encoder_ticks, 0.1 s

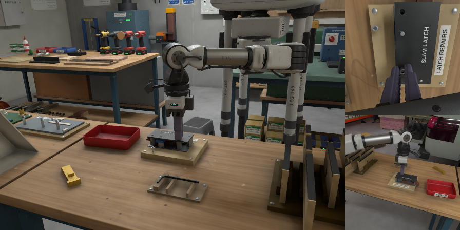R joints -38 100 86 85 80 95 22, 807 -50 66, 0 0 -100, -94 -35 0, 8. Torso joints 586. Base. Camera 1494 338 404, -81 -48 -33, -50 87 -4
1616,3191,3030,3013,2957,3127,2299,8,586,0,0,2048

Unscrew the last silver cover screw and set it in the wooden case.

1612,3209,3048,3017,2942,3107,1930,5,586,0,0,2048
